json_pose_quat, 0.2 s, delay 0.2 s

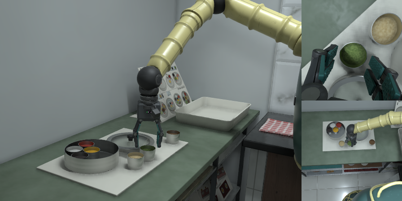R 666 46 74, -1 -1 -100, 89 46 -1, 67. Base. Camera 207 1082 498, 39 -89 -23, -91 -41 4
{"arm": {"position": [0.666, 0.046, 0.074], "rotation": [0.003, -0.522, -0.853, 0.004], "gripper": 0.067}, "base": [0.000, 0.000, 0.000]}

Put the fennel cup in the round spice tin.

{"arm": {"position": [0.666, 0.046, 0.064], "rotation": [0.002, -0.522, -0.853, 0.004]}}
